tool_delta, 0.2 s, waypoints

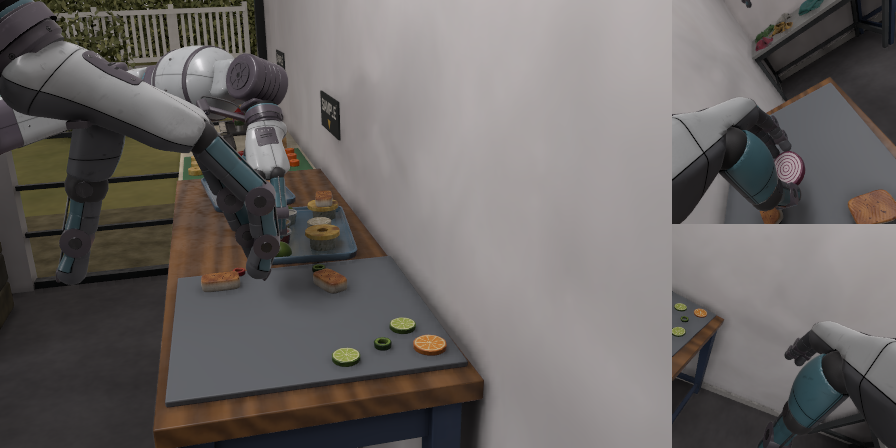R -139 183 466, 1 100 0, 100 -1 9, 119, tips 21 -14 152, 30 130 154, 6 130 155. L -129 351 1026, -1 100 0, -30 0 95, 50, tips 22 -21 154, 33 -91 155, 9 -92 154. Camera 496, -1 33 94, 100 3 0

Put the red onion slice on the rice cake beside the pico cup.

R500500500502500500500t500500500i500500500m500500500 L468553500500500489497t500498500i501500500m500501500
